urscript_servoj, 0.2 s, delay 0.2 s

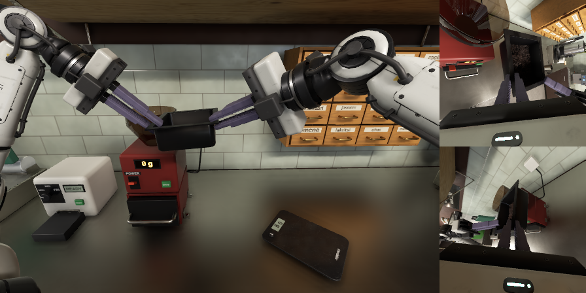R joints 101 -15 -65 55 -69 54 -134, 431 343 401, -5 90 -43, 35 -38 -86, 10. L joints 142 99 -82 100 -69 105 -114, 349 477 382, 63 -32 -70, 51 -50 69, 12. Torso joints 400. Camera 137 63 506, 67 63 -38, 69 -73 0
servoj([1.7651, -0.2621, -1.1362, 0.9586, -1.2069, 0.9346, -2.3349]) # right
rq_move(235) # right
servoj([2.4748, 1.7194, -1.4395, 1.7523, -1.2007, 1.8410, -1.9981]) # left
rq_move(231) # left
set_torso([0.400])

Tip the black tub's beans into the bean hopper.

servoj([1.7645, -0.2617, -1.1352, 0.9596, -1.2087, 0.9348, -2.3339]) # right
rq_move(255) # right
servoj([2.4731, 1.7140, -1.4398, 1.7443, -1.1996, 1.8486, -1.9828]) # left
rq_move(254) # left
